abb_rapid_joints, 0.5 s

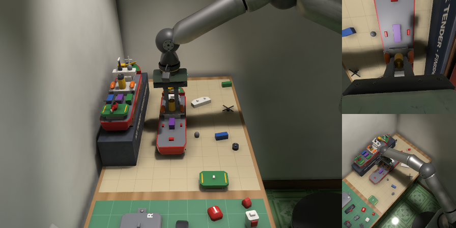R joints 13 59 18 60 -17 64 -86, 717 -47 100, 0 0 -100, 100 1 0, 20. Torso joints 514. Camera 660 850 649, 6 -83 -55, -100 -3 -6
MoveAbsJ [12.5,58.9,17.9,59.6,-17.3,63.9,-85.8], vmax, fine, tool0;
g_MoveTo 19.8;
Set_torso [513.9];

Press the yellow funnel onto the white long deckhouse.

MoveAbsJ [12.5,59.4,17.8,59.8,-17.4,63.2,-85.7], vmax, fine, tool0;
g_MoveTo 10.1;
